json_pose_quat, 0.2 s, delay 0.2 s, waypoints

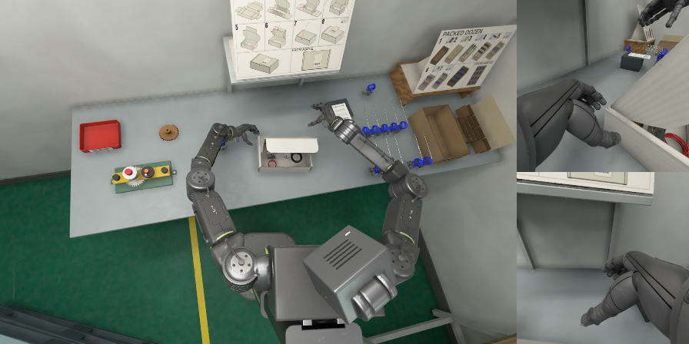R 674 -101 226, 24 56 -79, 96 -24 12, 74, tips 12 -4 105, 18 83 105, 3 83 105, -11 83 102, -24 83 89. L 623 143 88, -27 -64 -72, -88 46 -8, 50, tips 13 -8 105, 18 -71 106, 3 -71 105, -10 -71 102, -23 -73 92. Base. Camera 139 229 1133, 29 -9 -95, -2 -100 9
{"right": {"position": [0.674, -0.101, 0.226], "rotation": [0.150, -0.734, -0.598, -0.286], "gripper": 0.074, "thumb": [0.012, -0.004, 0.105], "index": [0.018, 0.083, 0.105], "middle": [0.003, 0.083, 0.105], "ring": [-0.011, 0.083, 0.102], "little": [-0.024, 0.083, 0.089]}, "left": {"position": [0.623, 0.143, 0.088], "rotation": [0.298, 0.468, -0.800, 0.227], "gripper": 0.050, "thumb": [0.013, -0.008, 0.105], "index": [0.018, -0.071, 0.106], "middle": [0.003, -0.071, 0.105], "ring": [-0.010, -0.071, 0.102], "little": [-0.023, -0.073, 0.092]}, "base": [0.000, 0.000, 0.000]}

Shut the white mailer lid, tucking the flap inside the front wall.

{"right": {"position": [0.605, -0.020, 0.256], "rotation": [0.126, -0.696, -0.665, -0.238]}, "left": {"position": [0.627, 0.141, 0.088], "rotation": [0.296, 0.455, -0.814, 0.208], "thumb": [0.013, -0.009, 0.104], "index": [0.018, -0.071, 0.105], "middle": [0.004, -0.071, 0.105], "little": [-0.023, -0.073, 0.091]}, "base": [0.000, -0.001, -0.001]}
